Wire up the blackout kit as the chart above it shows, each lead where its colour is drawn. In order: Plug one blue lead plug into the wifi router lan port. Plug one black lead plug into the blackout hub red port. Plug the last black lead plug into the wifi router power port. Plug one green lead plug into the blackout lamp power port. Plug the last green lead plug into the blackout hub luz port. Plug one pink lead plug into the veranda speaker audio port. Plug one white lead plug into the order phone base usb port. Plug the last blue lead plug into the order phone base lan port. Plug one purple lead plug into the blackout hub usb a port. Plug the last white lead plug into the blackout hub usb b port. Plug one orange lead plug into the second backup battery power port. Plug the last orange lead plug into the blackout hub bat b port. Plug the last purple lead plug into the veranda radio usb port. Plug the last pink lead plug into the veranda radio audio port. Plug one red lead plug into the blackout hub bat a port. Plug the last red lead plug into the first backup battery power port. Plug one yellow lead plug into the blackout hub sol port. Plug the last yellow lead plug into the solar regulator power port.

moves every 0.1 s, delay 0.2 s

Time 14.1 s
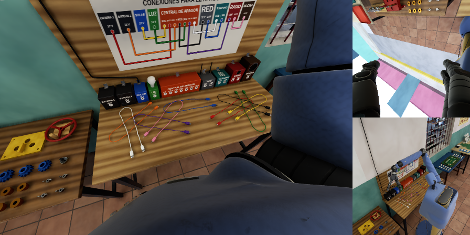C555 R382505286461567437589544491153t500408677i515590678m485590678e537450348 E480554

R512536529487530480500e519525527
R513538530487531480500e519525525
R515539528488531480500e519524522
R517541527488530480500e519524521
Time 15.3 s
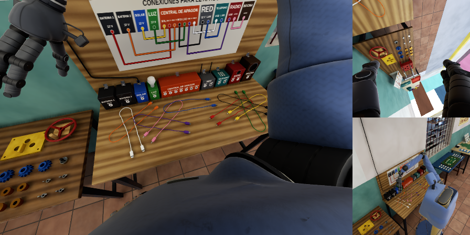C555 R406558324448577462500456410153t500408677i515590678m485590678e562483376 E480554

R531538518494526486500e518524510
R531536517494525487500e517523509
R531535515495524488500e517523509
R532533514495523489500e517522507
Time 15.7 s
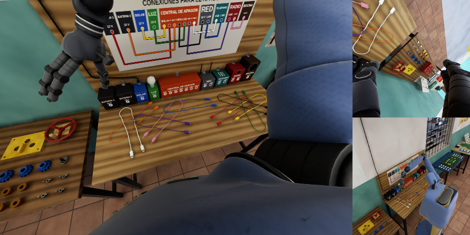C555 R420575333451583473457450425153t500408677i515590678m485590678e570493380 E480554

R532532513496523489500e516521506
R532529512497522490500e516521505
R531528510498521491500e515520505
R530526510498520492500e515519504
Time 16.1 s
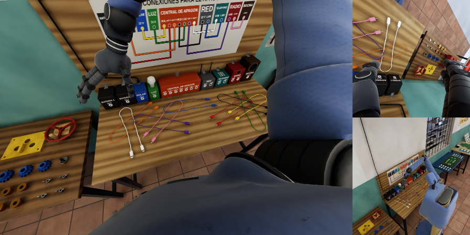C555 R434590340457588482427454450153t500408677i515590678m485590678e577503383 E480554

R530524509498519492500e514518503
R529522508499517492500e513518503
R527520507499516493500e512516502
R525518506500516494500e511515502
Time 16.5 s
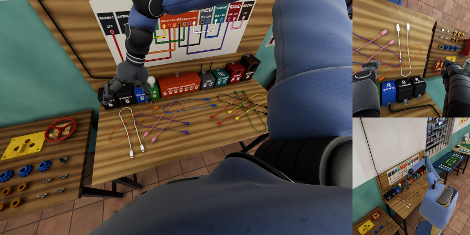C555 R448601345462592490411461475153t500408677i515590678m485590678e583511385 E480554

R524516505500515495500e512515501
R523515504500513495500e512515501
R522514504500512495500e511513501
R519512504501511496500e510512501
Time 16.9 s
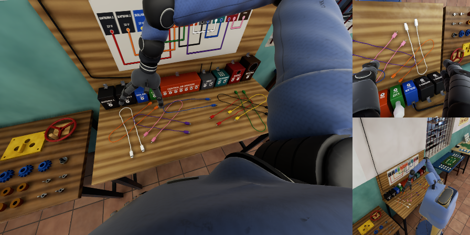C555 R459609348468595497405468497153t500408677i515590678m485590678e588517385 E480554

R517510503501510497500e510511500
R515508502501509497500e509510500
R514507501501508497500e508508500
R512506501501506498500e508508499
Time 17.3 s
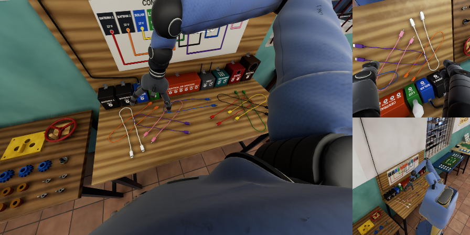C555 R468615351473596502405473513153t500408677i515590678m485590678e591521385 E480554

R509504501500505498500e506506499
R507503501500504498500e506506500
R504502500501503499500
R502501499
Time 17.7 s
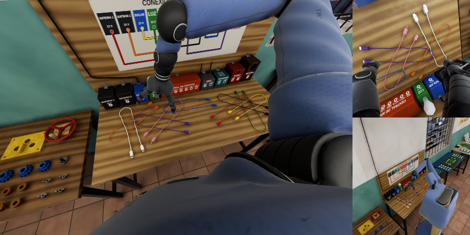C555 R473618352476597505406475522153t500408677i515590678m485590678e593523385 E480554

R501500498
hold
hold
hold
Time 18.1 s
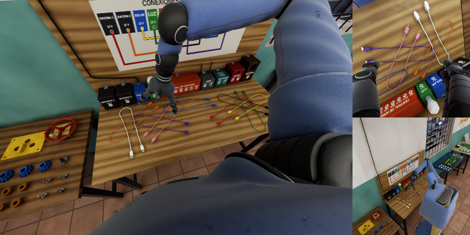C555 R474619352476597506406475523153t500408677i515590678m485590678e593524385 E480554

hold
hold
R498498498
R498497497
R499498498
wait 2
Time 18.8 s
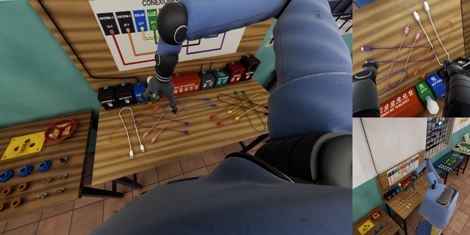C555 R474618352476597506406475523153t500408677i515590678m485590678e593523385 E480554

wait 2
R499499498
Re503501500
Re503500501
Re503500501
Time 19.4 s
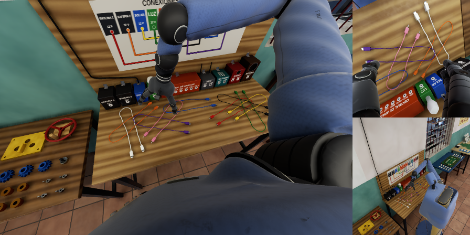C555 R474618352476597506406475523153t500408677i515590678m485590678e592523385 E480554

R499500499e503500501
Re503500502
Re503499502
Re503498502
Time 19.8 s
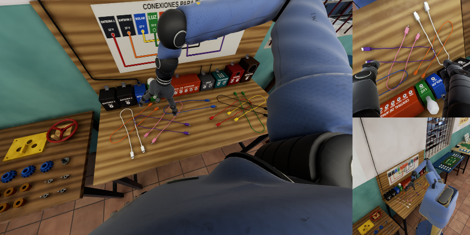C555 R474623352476597506406476523153t500408677i515590678m485590678e592526386 E480554

Re503498502
R499499498500501500500e503497502
Re503498502
R500499499e503498501
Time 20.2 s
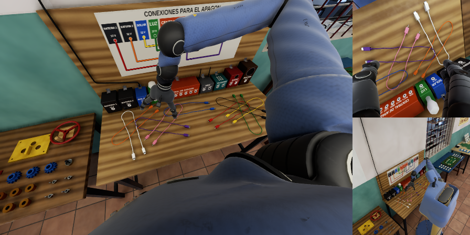C555 R474631352476597506406476523153t500408677i515590678m485590678e591532388 E480554

Re504498501
Re504498501
Re503497501
R499499498e503497501
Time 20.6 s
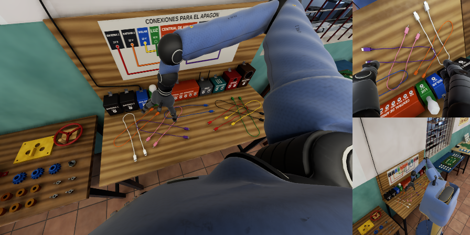C555 R474639352476597506406476524153t500408677i515590678m485590678e590538389 E480554

Re503497501
Re504497501
Re504496500
Re504497500
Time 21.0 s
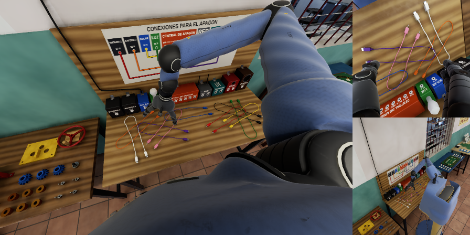C555 R474648351477597506406476523153t500408677i515590678m485590678e589545389 E480554

Re504498500
R499497499e505496500
Re505497499
Re505496499
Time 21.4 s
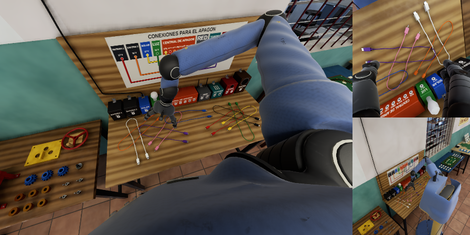C555 R474656351477597506406476523153t500408677i515590678m485590678e589550390 E480554

Re505496498
Re505495498
Re505497498
R499498498e506497498
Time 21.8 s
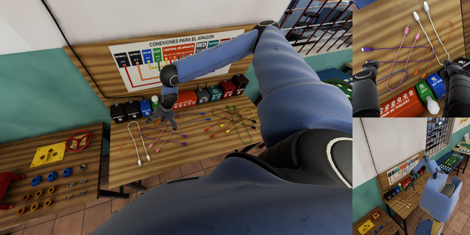C555 R474666351477597506406476523153t500408677i515590678m485590678e588558390 E480554

Re505498498
Re505497498
hold
R499497499e506498498
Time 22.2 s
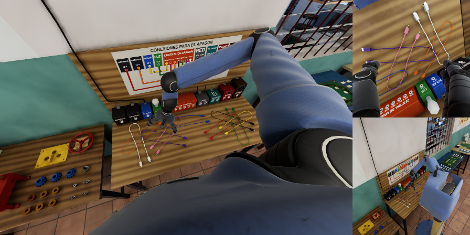C555 R474672351477597506406476523153t500408677i515590678m485590678e588563390 E480554

Re505499498
hold
hold
hold
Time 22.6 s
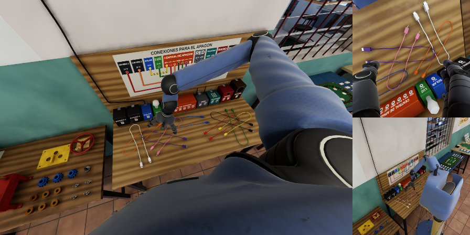C555 R474676351477597506406476523153t500408677i515590678m485590678e588566390 E480554

hold
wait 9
R503500501500501500500t500502500i500499500m500499500
R507502504500503499500t500510500i500490500m500490500
R509502505500504499500t500512500i500488500m500488500
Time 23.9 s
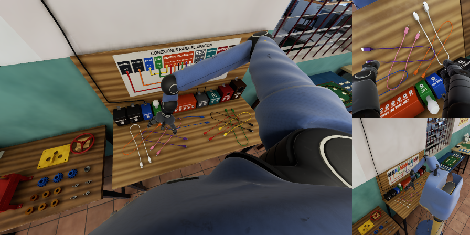C555 R474675351477597506406476524153t500408677i515590678m485590678e589565389 E480554

R509502506500504499500t500510499i500489499m500489499
R510503507500505499500t500508499i500490499m500490499
R511504508499506499500t500506500i500489500m500489500e515500494
R514505509499507498500t500506500i500488500m500488500e517498495
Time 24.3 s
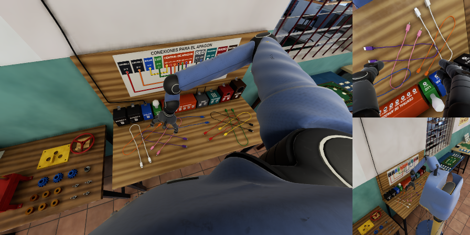C555 R478677354478597507407477529132t500422677i515576678m485576678e593566388 E480554

R516505510500507498500t500506500i500488500m500488500
R517506511500508498500t500507500i500488500m500488500
R517506512499508499500t500508500i500488500m500488500
R517506512499508499500t500509500i500488500m500488500
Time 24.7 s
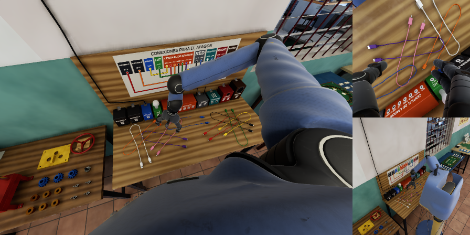C555 R485680359481598508410479539110t500430677i515562678m485562678e599566386 E480554

R517506512500508498500t500509500i500488496m500488496
R518505512500508498500t500509500i500488491m500488491
R517505512499508498500t500510500i500487484m500487484e516497493
R518506512499508498500t500510500i500488486m500488486
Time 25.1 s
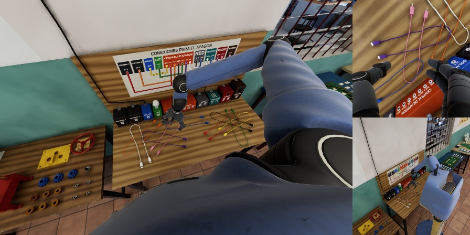C555 R492683365484598509415482550083t500440677i515546676m485546676e606567383 E480554

R517506513500508498500t500511494i500489492m500489492
R518506512499508498500t500512488i500490497m500490497
R518506512499508498500t500512484i500494499m500494499
R518506513499509499500t500512488i500495500m500495500
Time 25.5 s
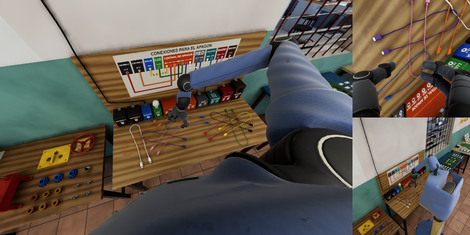C555 R500687371488599509421485560054t500454673i515530661m485530661e612567380 E480554

R517506512499509499500t500509493i500496500m500496500
R517505512499508498500t500507498
R518506513499508498500t500505500e513499493
R518506513499508499500t500505500e512498492
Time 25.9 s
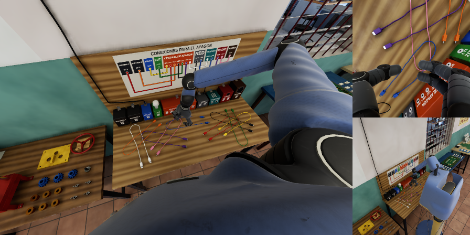C555 R508690377491599508429487570033t500469658i515524660m485524660e618568377 E480554

R518506512499508499500
R517505512499508499500t500504499i500498499m500498499
R517505512499508499500t500501500i500499500m500499500
R518506513499508498500t500502499i500498499m500498499
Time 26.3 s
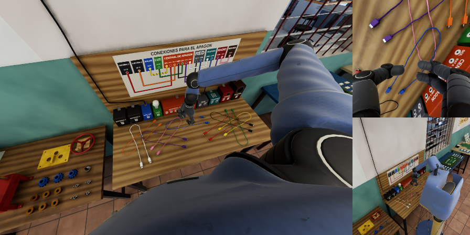C555 R516693382493600507438490578026t500474658i515523660m485523660e623567374 E480554

R518506513499508498500t500501501i500501501m500501501
R517506513499509499500
R517506512499509499500
R518506512499508499500
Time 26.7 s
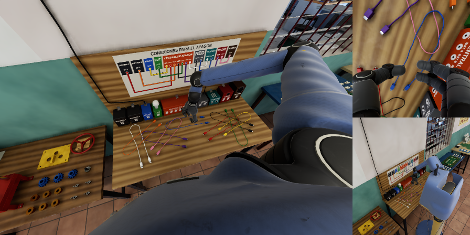C555 R524696389496600506448493585023t500476658i515522660m485522660e627568371 E480554

R518505513499508499500e509499494
R518505513499508499500e508497495
R518505513499508499500
R518506513499508499500
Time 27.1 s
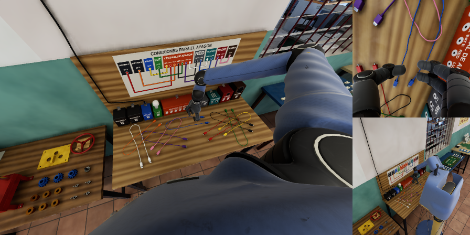C555 R533700395498600504460496592024t500476659i515522660m485522660e630568369 E480554

R518506512498508499500
R517507512499508499500
R516507512500508499500
R515508510499507499500
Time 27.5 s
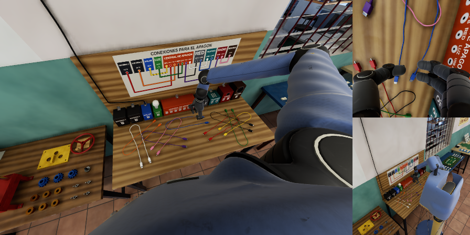C555 R540702400499600501470499595024t500476659i515522660m485522660e633569367 E480554

R515507510499507499500
R514507509500506499500
R512506508500505499500
R509505506500504499500e500501500
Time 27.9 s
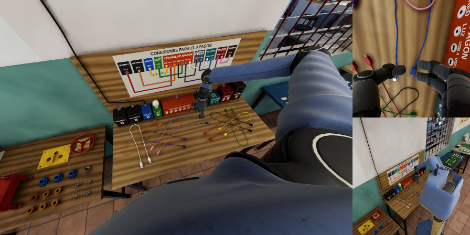C555 R547706405501600500481500598024t500476659i515522660m485522660e634570365 E480554

R507505505501504499500
R507505504501504499500
R506504504
R504502502500501500500
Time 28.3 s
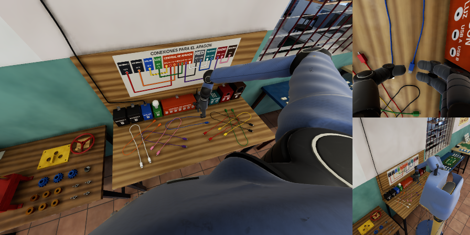C555 R551709408502600500487500599024t500476659i515522660m485522660e634571365 E480554

R501500500500501500500
hold
hold
R500507498501501499500
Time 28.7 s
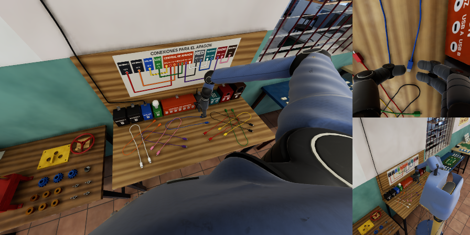C555 R553711410502600500489501599024t500476659i515522660m485522660e634571365 E480554

R501516498501503499500
R501521498500503500500
R501519499e495508502
R500517498500501500500
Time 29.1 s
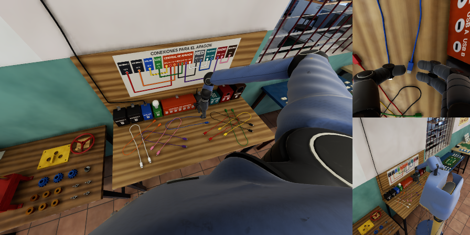C555 R554717409503600500492500600024t500476659i515522660m485522660e633575366 E480554

R499514499
R499512498
R500509498
hold
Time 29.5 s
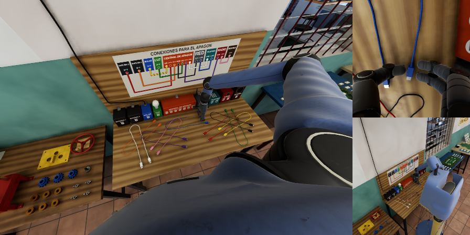C555 R554724409503600500493501600024t500476659i515522660m485522660e631578367 E480554

R500501498
Rt500499500
hold
Rt500504500i500496501m500496500
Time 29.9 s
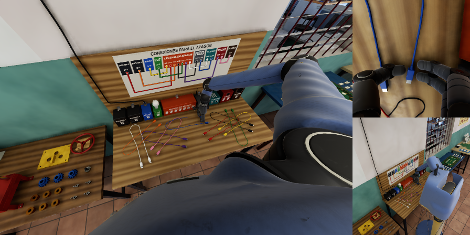C555 R554725409503600500493500600023t500476658i515522660m485522660e631578367 E480554

Rt500505500m500495500
Ri500496500m500495500
R500501498t500503500i500496500m500495500
Rt500503500i500496500m500495500
Ri500496501
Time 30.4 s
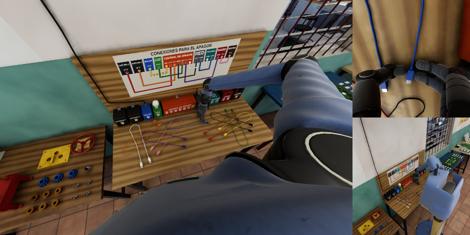C555 R554725409503600500493500600014t500481658i515518659m485517660e631578367 E480554

Rt500498500i500496501m500501500
Ri500496501
Ri500496500
Ri500496501
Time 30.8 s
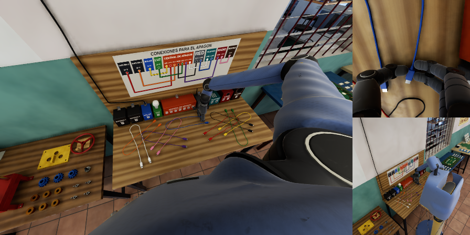C555 R554725409503600500493500600012t500481658i515514659m485516660e631578367 E480554

Rt500499501i500496501
Ri500496501
Ri500496501
Ri500496501
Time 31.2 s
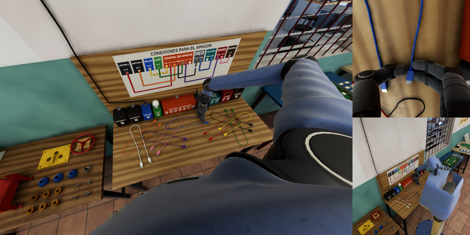C555 R554725409502600500493500600011t500480658i515510659m485516660e631578367 E480554

Rt500505499i500498499m500497499
Rt500509496i500496497m500494497
Rt500512494i500493496m500491496
hold
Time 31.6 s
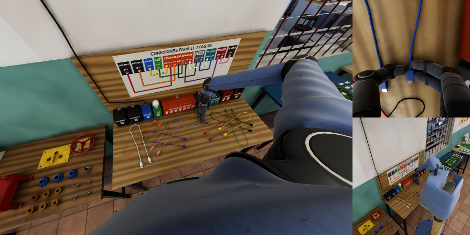C555 R554725409502600500493500600009t500481658i515509659m485516659e631578367 E480554

hold
hold
R500490499
R501478499500498500500
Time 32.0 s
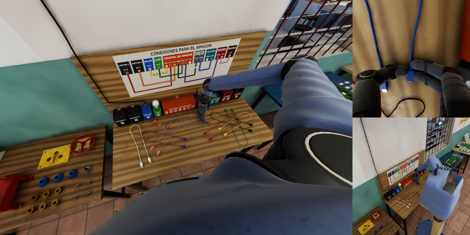C555 R554725409503600500493500600007t500483657i515509659m485515659e631578367 E480554

R504463500501489500500t500508497m500493497
R509456499501479500500t500507498i500494498m500494498e516475492
R513465502501469500500t500507497i500494497
R516481503501461500500t500509496i500492496m500492497
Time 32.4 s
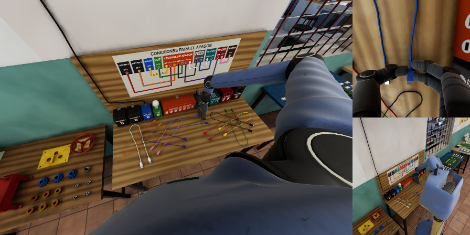C555 R555715409502600501482499598007t500483657i515509660m485516660e636571363 E480554

R518494503501458500500t500510495i500491495m500491496
R518500503501458501500m500490495e514492489
R519502503502458501500t500510495
R518501503502458501500i500490495
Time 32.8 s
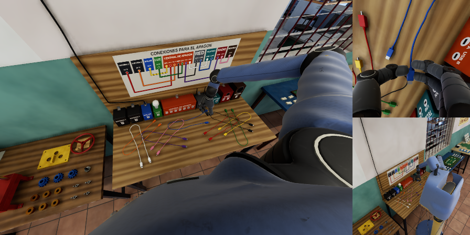C555 R562708411500600503432498573007t500483658i515509660m485516660e643566359 E480554

R518501502501458501500
R516501505501458502500e508494493
R512507512501460502500
R507513520502464502500
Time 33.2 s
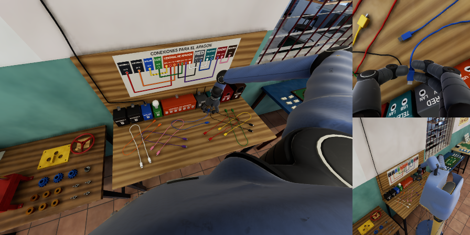C555 R570709413496600504402495519006t500483658i515509660m485516660e647564355 E480554

R500516523501474502500
R496514520501485502500
R495507511
R499501503
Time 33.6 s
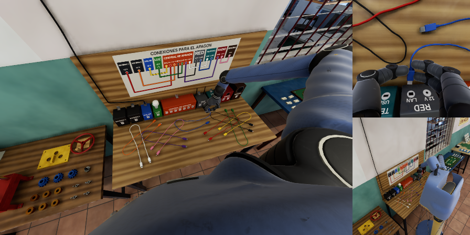C555 R572716422491600501404492472006t500483658i515509660m485516660e642566359 E480554

R499497499501500500500t500509496i500492496m500491496
Rt500507497i500493496m500493497
hold
hold
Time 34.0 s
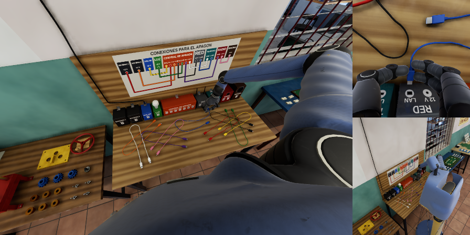C555 R571716423491600502405492471007t500483658i515509661m485516660e642566359 E480554

R498499503500500501500
R496499509499499502500
R495498511498499502500
R495498511
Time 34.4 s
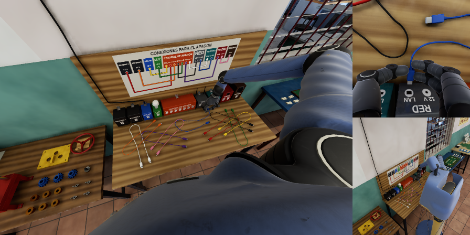C555 R571717425490599502405491470007t500483658i515509661m485516660e641566360 E480554

R496498508
R497498506500500500500e493500505
R498498504e492499507
R498498504e493501506
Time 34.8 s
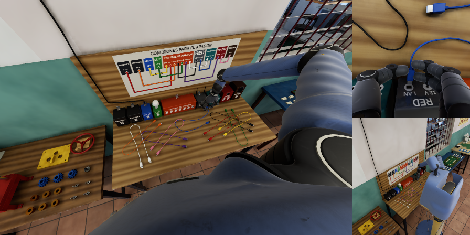C555 R569717429488599500405489470007t500483658i515509661m485516660e638567362 E480554

R498498504
R499498504
R499498504
R498498505
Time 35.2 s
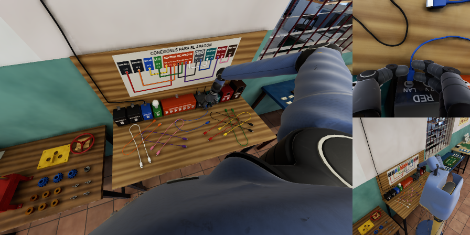C555 R569716432488599500405489470007t500483658i515509660m485516661e636566364 E480554

R497498506t500509496i500492496m500492496
R496498507t500510495i500491495m500491495
R496498507t500511495m500490495
R496497509t500511494i500490494
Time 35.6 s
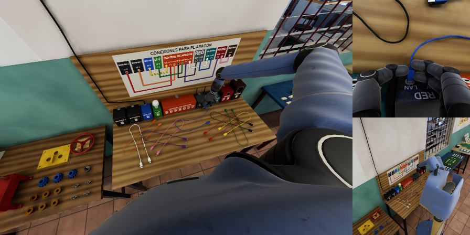C555 R568716434488599500405489470007t500483658i515509661m485516661e635566365 E480554

R496497509
hold
hold
hold
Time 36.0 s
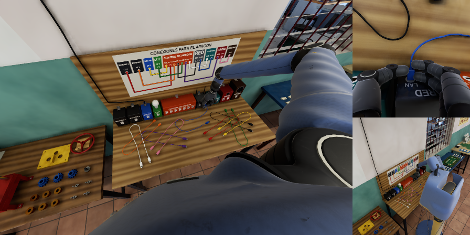C555 R568717435488599500405489470007t500484658i515509660m485516660e634567367 E480554

R498497500
R499497497
R499498496
hold
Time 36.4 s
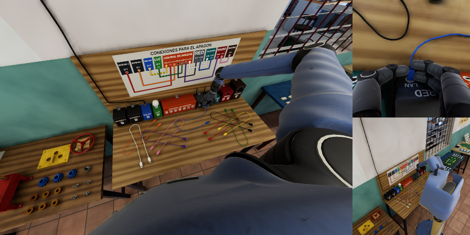C555 R568716435488599500405489470006t500484658i515509660m485516660e634567365 E480554

hold
Rt500510495i500491495
Rt500506497i500496497m500494497
Rt500498500i500506499m500501499
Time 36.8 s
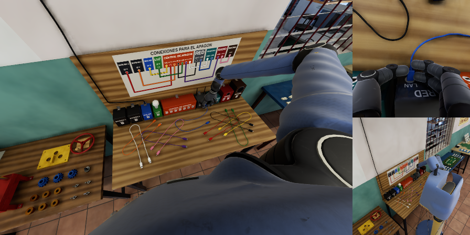C555 R568716434488599500405489470006t500483658i515509660m485516660e635566365 E480554

Rt500493500i500511499m500506499
Rt500493501i500512500m500507500
Rt500493502i500509501m500506500
Rt500498500m500503500
